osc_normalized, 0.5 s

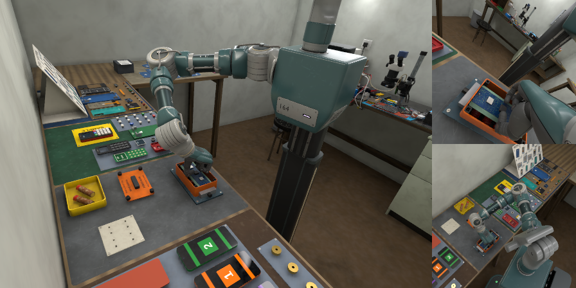R 310 -182 38, 0 -2 -100, -98 19 0, 10, tips 18 29 104, 18 65 107, 7 45 63, -10 43 56, -22 42 50. Base. Camera 792 326 591, -63 -57 -52, -70 71 8

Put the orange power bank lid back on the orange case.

[0.148, -0.104, 0.185, 0.001, -0.003, -0.015, 0.69, 0.000, 0.010, 0.001, 0.003, 0.003, 0.001, -0.006, -0.009, 0.074, 0.001, -0.020, 0.063, 0.001, -0.010, 0.049, 0.000, 0.000, 0.000]
